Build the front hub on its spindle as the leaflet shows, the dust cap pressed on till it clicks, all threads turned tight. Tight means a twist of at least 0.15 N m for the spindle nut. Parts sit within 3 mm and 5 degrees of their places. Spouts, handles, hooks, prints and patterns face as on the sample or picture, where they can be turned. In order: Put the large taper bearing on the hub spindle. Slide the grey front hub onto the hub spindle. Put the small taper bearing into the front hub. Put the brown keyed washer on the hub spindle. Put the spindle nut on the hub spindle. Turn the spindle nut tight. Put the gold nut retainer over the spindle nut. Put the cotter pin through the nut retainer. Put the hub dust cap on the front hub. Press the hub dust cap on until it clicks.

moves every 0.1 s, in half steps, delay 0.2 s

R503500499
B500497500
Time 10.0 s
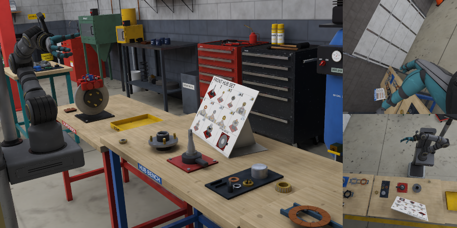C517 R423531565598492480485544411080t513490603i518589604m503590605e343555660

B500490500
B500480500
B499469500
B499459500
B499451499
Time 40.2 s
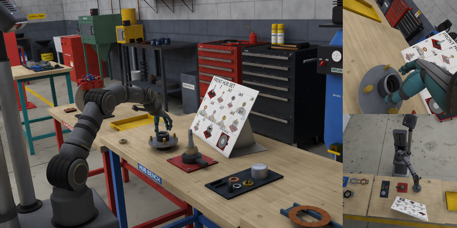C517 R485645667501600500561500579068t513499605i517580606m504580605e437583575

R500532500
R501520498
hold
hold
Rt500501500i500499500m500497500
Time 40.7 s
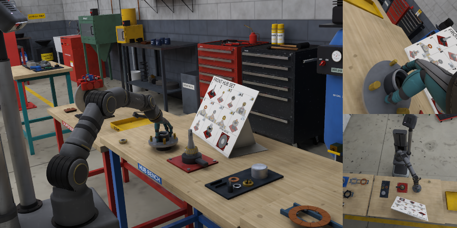C517 R485652667501600500561500579068t513499605i517580606m504580605e437585576

Rt500503500i500497500m500495500
Ri500497500m500495500
Rt500503500i500497500m500495500
Rt500503500i500497500m500495500
Rt500498500i500497500m500495500
Ri500497500m500495500
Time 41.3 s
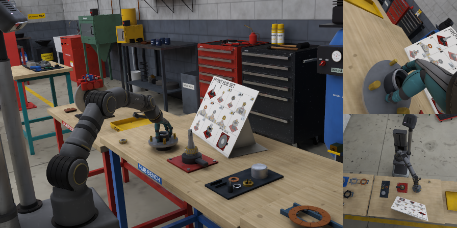C517 R485652667501600500561500579061t513502605i517577606m504574605e437585576

Ri500497500m500495500
Rt500498500i500497500m500495500
Ri501497500m499500500
Ri501497500m500501500
Rt500499500i500496500
Rt500498500i500496500
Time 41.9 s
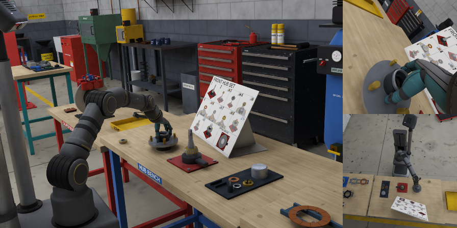C517 R485652667501600500561500579058t512499605i518571606m503569605e438585576

Rt500499500i500500499
Rt501509501i500495499m500496499
Rt501523500i499487498m500492498
Rt502535497i499479496m500488497
R499498497t502534496i499478496m500488498
Rt502534495i499476495m500486497
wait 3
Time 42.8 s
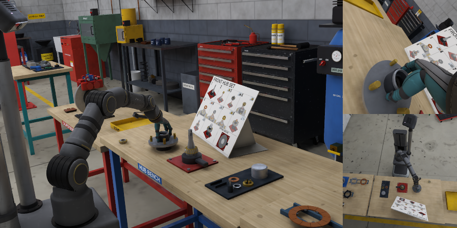C517 R485652667501600500561500579050t513504605i517568605m503567605e437585576

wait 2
R501494498
R501490498
R501488498
R501484498
R501474498
R501460498t501533495
R499438497
R501420496t502534494i500477495m501488497
R502394489500502500500
R508384484500504500500
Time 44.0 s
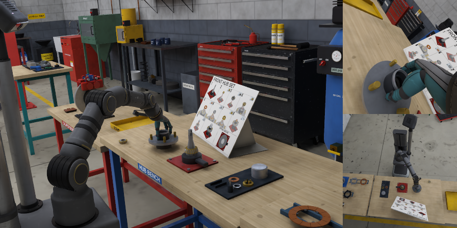C517 R485649667501600500561500579050t513504605i517567605m503567606e437584575

R518378469500506500500
R526382453500510500500
R539388434500514500500
R547394421502518501500
R557410406500520500500
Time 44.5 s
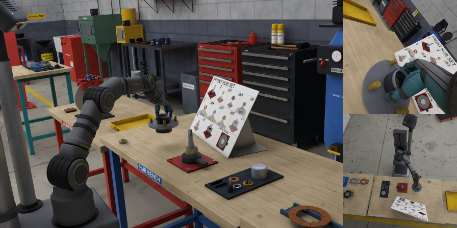C517 R488628663501600500564500577050t513505605i519568606m503568606e437580571

R564424396500522500500
R566444390500524500500
R566458390500524500500
R562474395500524500500
R559482403500522500500
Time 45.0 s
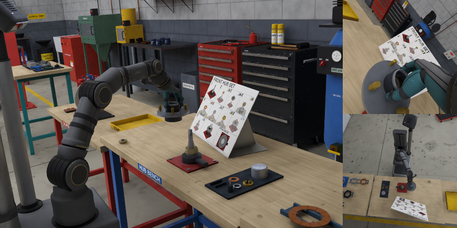C517 R500611644500600500575500567050t513505605i519568606m503568606e436572561

R550488418500518500500
R540488433500514500500
R528488451498510499500
R517488468
R508486481500504500500
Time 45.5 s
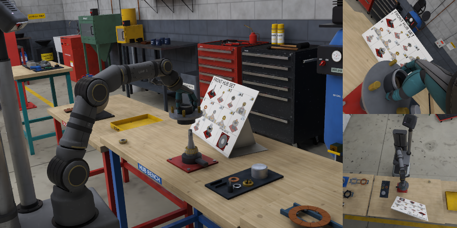C517 R512610625500600500584500555050t513505605i519568606m503568606e435569553

hold
hold
R499488497
hold
hold
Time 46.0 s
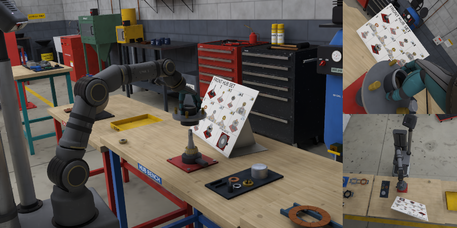C517 R515610621500600500585500552050t513505605i519568606m503568606e435568552

hold
hold
R494486494
hold
hold
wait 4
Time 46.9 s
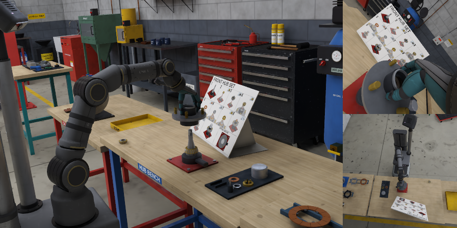C517 R515610621500600500585500552050t513505605i519568606m503568606e435568551

hold
R499500497
R501514498
R501528498
R501534498
R499540497500502500500
R499546497
R499552497
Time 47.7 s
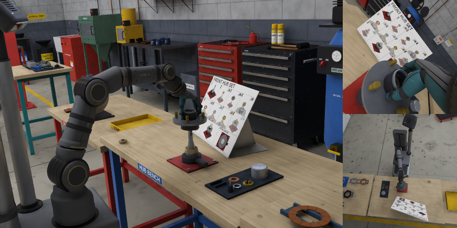C517 R515615621500600500586500552050t513505605i519568606m503568606e435568552

R499552497
R498552496
R498550496
R498540496
R499528497
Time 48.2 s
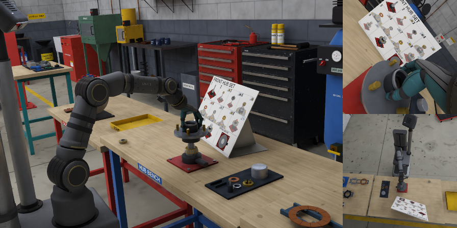C517 R515629621500600500586500551050t513505605i519568606m503568606e436569553

R499516497
R498512496
R497510498
R498508499
R499506497
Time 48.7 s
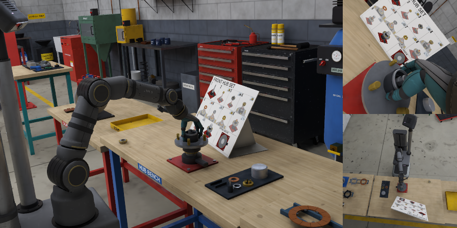C517 R515638621500600500586500551050t513505605i519568606m503568606e437570554

R499504497
R499502494
hold
hold
hold
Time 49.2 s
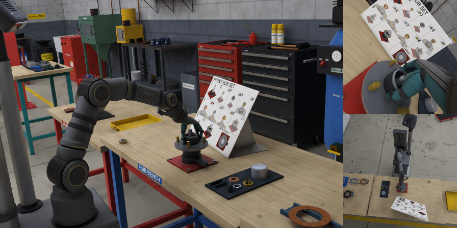C517 R515640621501600500586499551050t513505605i519567606m503567606e437570555

R501490498500500500500
hold
hold
R501490498
R499488497
hold
hold
hold
R499488497
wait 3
R499498497t501527496i499482496m500490497
Rt500511500i499493499m500496499
Rt500499500i500501500m500501500
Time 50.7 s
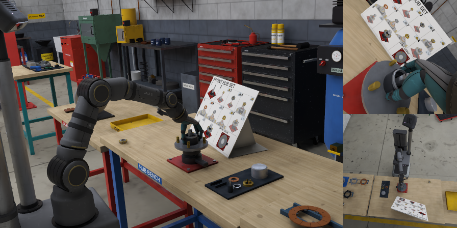C517 R515640620501600500586499551050t513504605i519567606m503567606e437570554

Ri500501500m500501500
Rt500499500i500502500m500502500
Rt500499500i500502500m500502500
Rt500495500i500506500m500506500
Rt499493500i500509500m500510500
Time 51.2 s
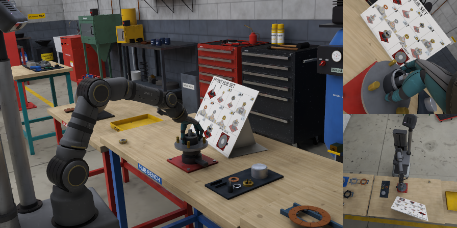C517 R515640620501600500586499551055t514502605i519570606m503570606e437570554

Rt499495500i499507500m500508500
Rt499499499
Rt500503500
Rt500504500
hold
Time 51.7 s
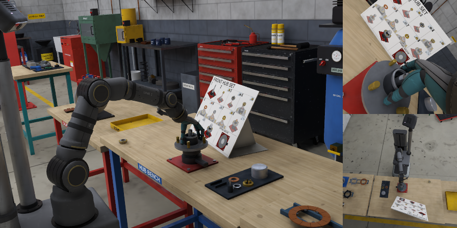C517 R515640620501600500586499551070t513496605i518579606m503579606e437570554

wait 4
R500488500
R502472501
R503444499
R503424499
R501422498
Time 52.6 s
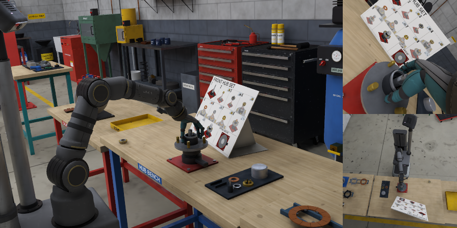C517 R515637621501600500586499551067t513500605i518579606m503579606e437570554

R500436500
R501462498499500502500
R501482498
hold
hold
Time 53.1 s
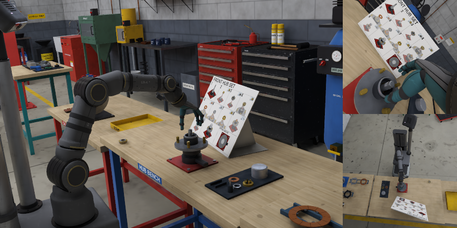C517 R515624620501600500586499551067t513500605i518579606m503579606e436568552

hold
hold
R503500499
R504502501
hold
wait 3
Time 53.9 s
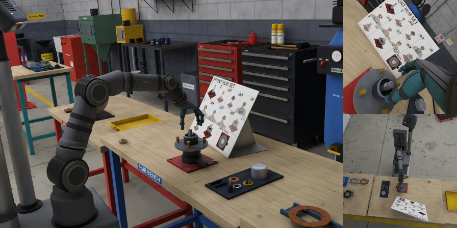C517 R515625621500600500586500551067t513500605i518579606m503579606e436569553

Rt500499500i500501500m500497499
Rt500496500i498504500m500481494
Rt500493499i496508499m501466481
Rt500492498i496508498m502465466
Rt500494498i497505498m502477464
Rt500496499
Ri499503499
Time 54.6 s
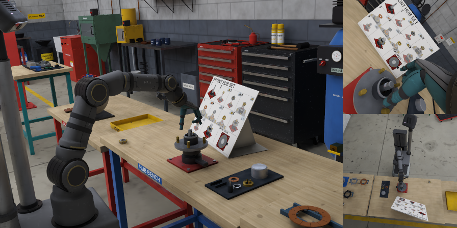C517 R515625621500600500586500551059t513493604i514587605m504542579e436569553

Rm500499497
hold
R500498500t500501501i500498501
R489498509503500502500t500507501i500492501
R474500521506502502500t500511501i500489501
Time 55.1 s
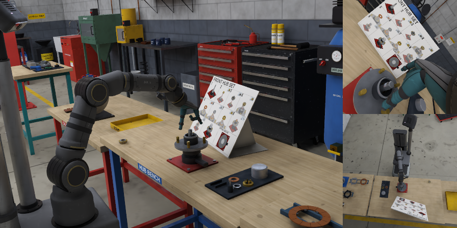C517 R515625621500600500586500551060t513490603i513589604m505537563e436569553

R449502541511506505500t500512501i500488500
R429502556514510507500i500495500
R413506570519510510500t500506499i500495500
R404510576521512512500t500504498
R400518578522512510500t500501500i500491500m500500499
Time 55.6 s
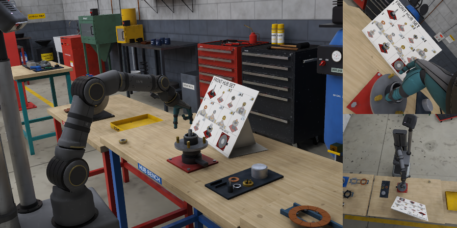C517 R506625628497600506588499548040t513503606i513575605m505537563e433568553

R400522578522512510500t500499500i500499500
R402528576522512510500t500501500
R404534576524512511500
R404540576523512508500
R405544574523512508500
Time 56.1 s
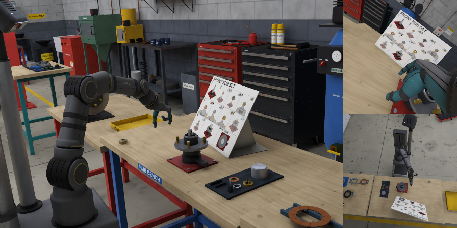C517 R484629646491597523592499539036t513506605i513571605m505537562e427567556

R405546574523512508500
R405546574523512508500
R405548574523512508500
R405546574523512508500
R405548574525512509500
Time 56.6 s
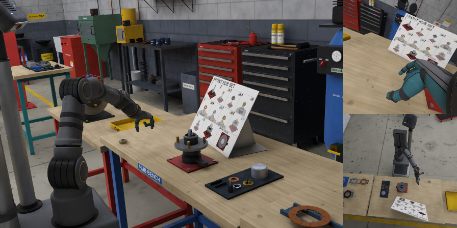C517 R464639663489591540595498531035t513507605i513572605m505537562e421570563

R407548573523512508500
R415550571522510507500
R425552566520508506500
R447548551514506504500
R469542537508504503500
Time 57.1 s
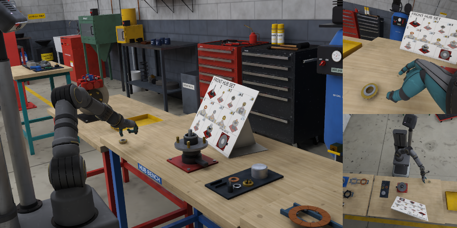C517 R443650679488583555597500522035t513507605i513572605m505537562e409578575

R487526520
hold
hold
hold
hold
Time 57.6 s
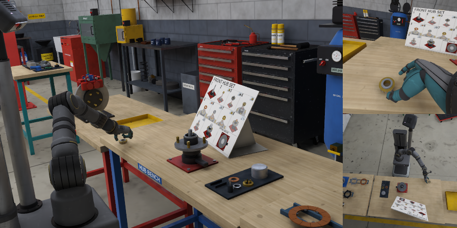C517 R438656686488580559598500520035t513507605i513572605m505537562e403586582

hold
R503498499
hold
R503498499
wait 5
R488496504502494501500
R471492512503488499500
R445488521503478499500
R424484529502470501500
R408482535503464502500
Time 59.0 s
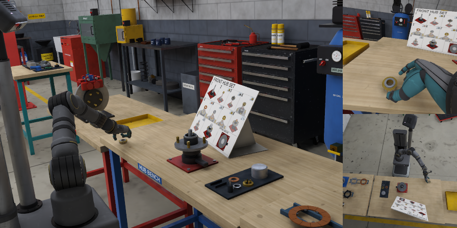C517 R435656687485579559597500524035t513507605i513572605m505537562e403586582

R403482539503462502500
R406492541503464502500
R417504539503470502500
R443514532503480502500
R466520523
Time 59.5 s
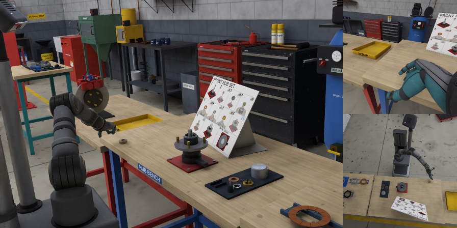C517 R414653695470578555588500548035t513507605i513572605m505537562e404587582

R485516512
R495508504500498500500
hold
hold
hold
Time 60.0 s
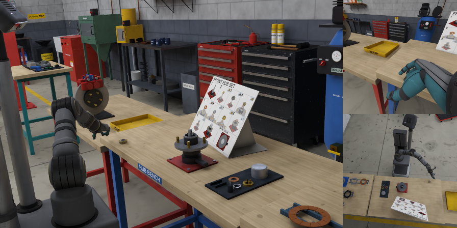C517 R408656699466577553584500554035t513507605i513572605m505537562e403591586

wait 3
R500496493500506500500
R499494487500512500500
R496490481500520500500
R494490477500526500500
R493498481500522500500
R494506491500516500500
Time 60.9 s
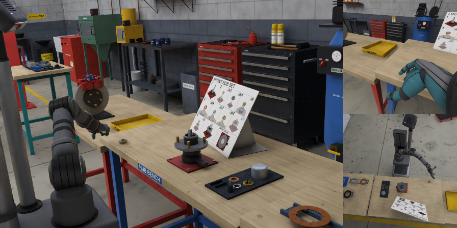C517 R408656698469578555587500549035t513507605i513572605m505537562e401590584

R497508498
R498504499500504500500
R501500498
hold
hold
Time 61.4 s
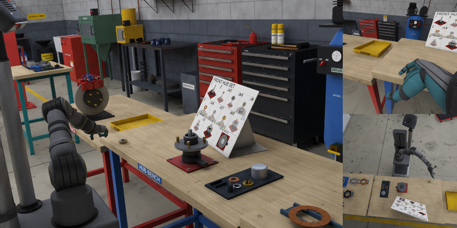C517 R406656696475578558592500539035t513507605i513572605m505537562e396591584

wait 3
R499496483497494501500
R496494466496486499500
R493490442494476498500
R489490430495470497500
R489498437495472497500
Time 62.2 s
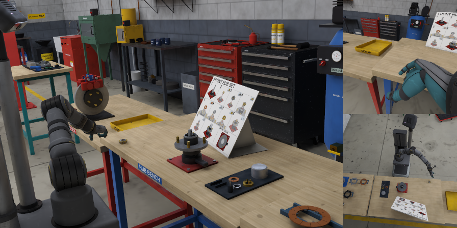C517 R406656692473579556590500543035t513507605i513572605m505537562e396589582

R488508456497480498500
R493510478
R498506492497496501500
hold
hold
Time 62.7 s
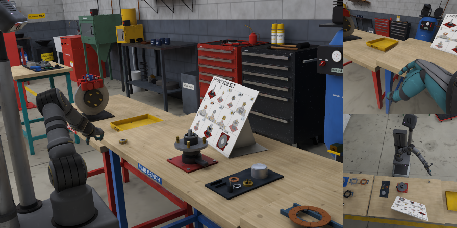C517 R403656682467580549582500557035t513507605i513572605m505537562e396581575

hold
hold
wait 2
R519496500502506501500
R538492501502512501500
R567488504503522499500
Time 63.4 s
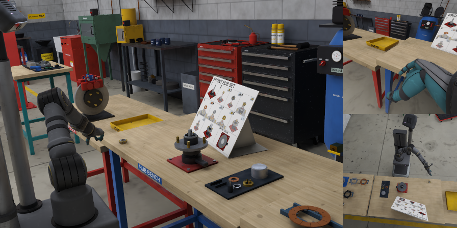C517 R403656682466581548582501557035t513507605i513572605m505537562e397580575

R589486506503530499500
R608484507503536499500
R617484508503540502500
R613490510503538502500
R600498516503534499500e527524528
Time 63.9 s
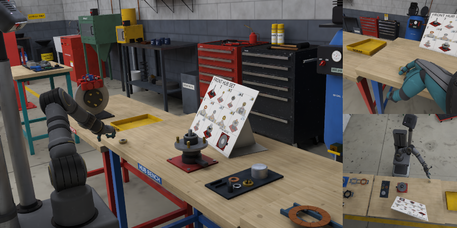C517 R420654684476580555592500540035t513507605i513572605m505537562e398581576

R569512519503524499500
R538520518
R514518512500506500500
R504510505500502500500
hold
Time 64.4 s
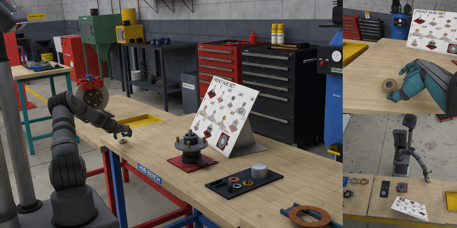C517 R437655687487579560598500521035t513507605i513572605m505537562e403586581

hold
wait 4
R500508507
R497518515
R496524521
R497522519
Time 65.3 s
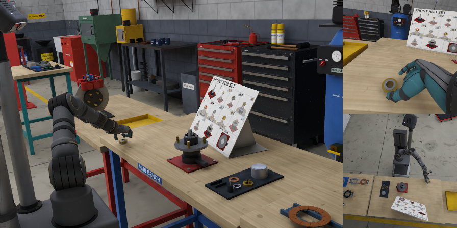C517 R437657688487579560598500521035t513507605i513572605m505537562e403587583

R499514512
hold
R500500500
Rt500502500i500497500
Rt500504500i500495500
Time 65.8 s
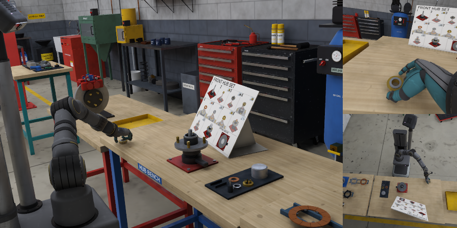C517 R436661692488579560598500521035t513507605i513572605m505537562e403592586

Rt500504500i500495500
Rt500504500i500495500
Rt500504500i500495500
Rt500499500i500495500
Rt500501500i500499500
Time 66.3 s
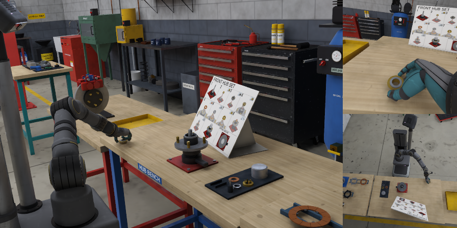C517 R436661692487579560598500521028t513510605i513566605m505537562e403592586

Rt500505499i500496499
Rt501511499i501492499m500500497
Rt501512499i501490499
hold
Rt501512499i501488498m500500497
hold
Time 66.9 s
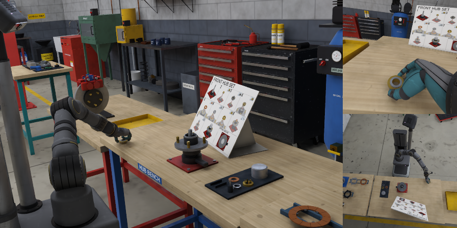C517 R436661692487579560598500521025t513512604i513564605m505537560e403592586

Rm500500497
hold
Rm500500498
R501496498
R504478498m500500498
R507458493500502500500
R524436478500506500500
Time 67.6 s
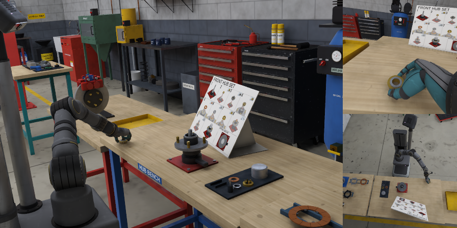C517 R436661692487579560598500521025t513513605i513563605m505537555e403592586

R544426459500512500500t500511498m500501499
R567426439500518500500
R578434425499520502500
R586440418499522502500
R590444415500524500500
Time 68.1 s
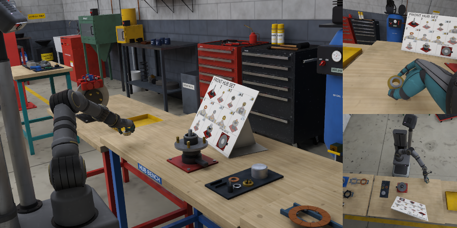C517 R444647684492579561599500514025t512513604i513563605m505538553e405584580

R591444416500524500500
R590444415500524500500
R590444415500524500500
R590444415500524500500
R590444415498524499500
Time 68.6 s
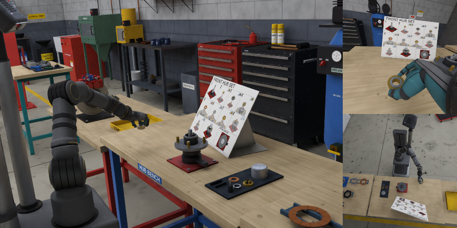C517 R463635667502579562600500496025t512513604i513563605m505538553e409573569

R591444416497524501500
R591446416500524500500
R591446416500524500500
R591452414500524500500
R593458413500526500500
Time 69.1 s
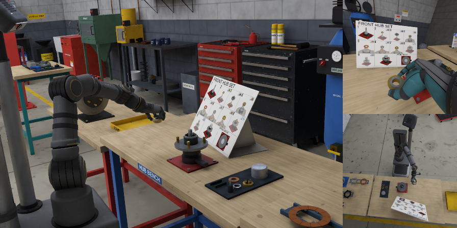C517 R483623649513579560598500479025t512513604i513563605m505538553e414567558

R594474411500526500500
R594488411500526500500
R590508415500524500500
R582522423500522500500
R563530441500516500500
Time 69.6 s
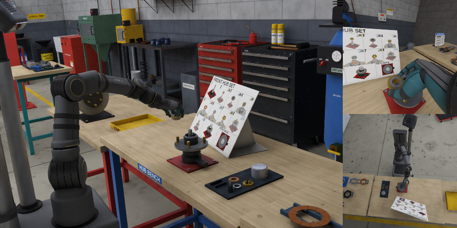C517 R503617630524579557592500461025t512513604i513563605m505538553e418565552

R543528461500510500500
R522518481
hold
R502502497
hold
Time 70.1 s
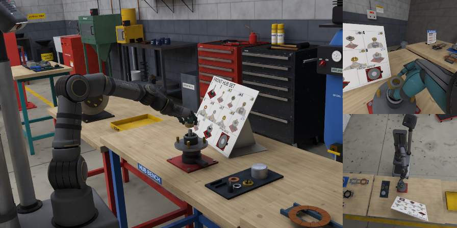C517 R514622620529579554588500452025t512513604i513563605m505538553e421566554

Rt502512499
hold
hold
hold
hold
hold
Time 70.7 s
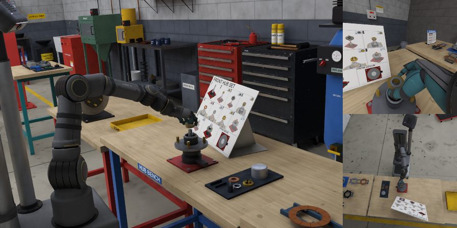C517 R514623620529579554588500452025t513513605i513563605m505538553e421566554

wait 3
R501502498
R501506498
R501512498
R501514498
R499514497
R501512498
